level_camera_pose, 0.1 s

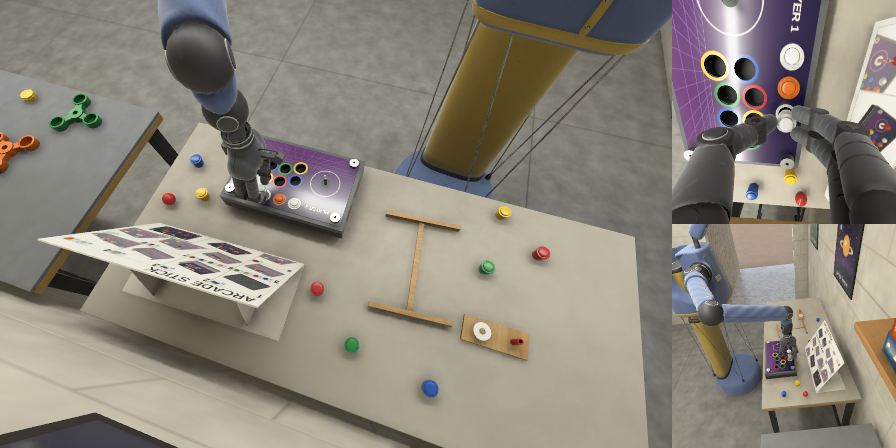R -195 662 391, 0 100 1, -27 1 -96, 17, tips 0 -20 176, 15 19 177, -15 20 178. Base. Camera 765, -1 92 40, 100 1 0
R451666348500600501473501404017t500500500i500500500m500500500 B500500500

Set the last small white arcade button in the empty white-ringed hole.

R451666348500600501473501404002t500506498i500497499m500495498
